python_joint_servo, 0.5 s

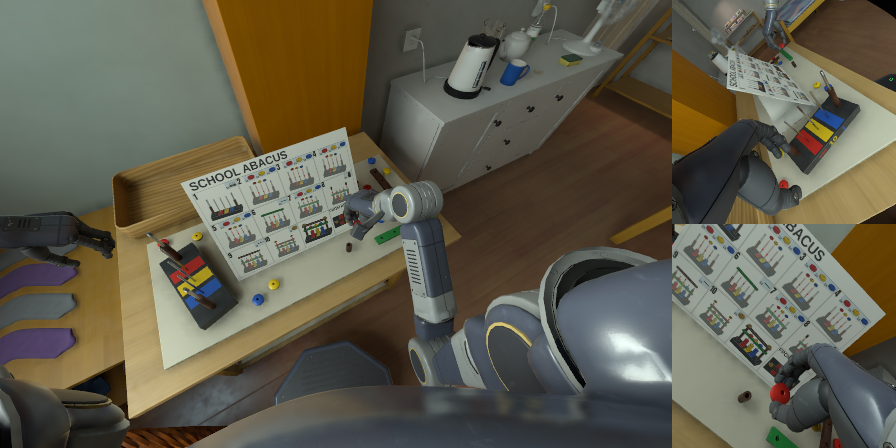R joints 1 7 -4 119 14 -90 -18, 428 -136 146, 1 0 -100, 91 42 1, 23, tips 15 27 124, 24 64 126, 6 65 125, -11 43 56, -22 42 51. L joints 70 60 -45 65 80 -113 -87, 422 455 211, 0 0 -100, -26 97 0, 46, tips 15 -16 124, 24 -77 125, 6 -77 125, -10 -40 66, -22 -39 60. Torso joints 622. Base. Head -11 57. Camera 101 -10 689, 53 -11 -84, -20 -98 0
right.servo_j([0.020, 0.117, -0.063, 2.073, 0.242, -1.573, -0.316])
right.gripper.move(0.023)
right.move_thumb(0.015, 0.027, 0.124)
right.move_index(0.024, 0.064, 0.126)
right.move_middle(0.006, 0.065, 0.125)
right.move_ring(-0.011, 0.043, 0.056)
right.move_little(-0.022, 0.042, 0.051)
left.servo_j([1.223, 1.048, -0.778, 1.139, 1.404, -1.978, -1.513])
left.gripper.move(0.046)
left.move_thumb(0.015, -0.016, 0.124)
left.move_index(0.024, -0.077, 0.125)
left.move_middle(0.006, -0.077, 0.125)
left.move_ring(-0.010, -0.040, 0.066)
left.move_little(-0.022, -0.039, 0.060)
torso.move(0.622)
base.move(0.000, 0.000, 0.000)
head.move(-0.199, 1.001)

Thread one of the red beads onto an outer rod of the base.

right.servo_j([0.021, 0.116, -0.063, 2.074, 0.243, -1.573, -0.317])
right.gripper.move(0.008)
right.move_thumb(0.016, 0.038, 0.121)
right.move_index(0.023, 0.059, 0.124)
right.move_middle(0.006, 0.058, 0.123)
right.move_ring(-0.011, 0.043, 0.055)
right.move_little(-0.021, 0.041, 0.051)
left.servo_j([1.224, 1.046, -0.778, 1.143, 1.404, -1.978, -1.511])
left.move_thumb(0.015, -0.017, 0.124)
left.move_ring(-0.010, -0.039, 0.066)
left.move_little(-0.021, -0.038, 0.060)
base.move(0.032, 0.049, -0.113)
head.move(-0.202, 1.001)
